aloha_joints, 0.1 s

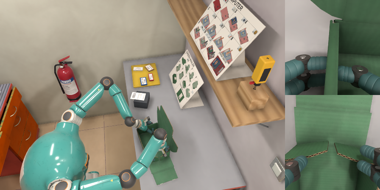R joints 119 28 -65 53 -93 100 33, 618 -12 89, -2 0 -100, -95 -30 2, 70, tips 0 -43 145, 12 45 146, -12 42 146. L joints 135 68 -124 117 -138 57 21, 619 238 27, 69 14 -71, 19 -98 0, 4, tips 0 10 128, 12 -12 130, -12 -12 129. Torso joints 359. Base. Camera 489 -701 1404, 5 68 -73, 99 -13 -5
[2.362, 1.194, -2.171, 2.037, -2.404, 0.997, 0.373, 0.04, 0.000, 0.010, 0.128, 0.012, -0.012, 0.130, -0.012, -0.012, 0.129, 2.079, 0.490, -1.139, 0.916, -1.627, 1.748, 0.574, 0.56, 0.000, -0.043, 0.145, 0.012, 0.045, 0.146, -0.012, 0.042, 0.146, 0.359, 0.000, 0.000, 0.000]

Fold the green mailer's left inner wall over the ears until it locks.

[2.325, 1.179, -2.174, 2.028, -2.469, 1.008, 0.419, 0.00, 0.000, 0.003, 0.124, 0.012, -0.004, 0.127, -0.012, -0.006, 0.127, 2.075, 0.474, -1.147, 0.886, -1.630, 1.745, 0.557, 0.59, 0.000, -0.046, 0.146, 0.012, 0.045, 0.146, -0.012, 0.045, 0.146, 0.358, 0.000, 0.000, 0.000]
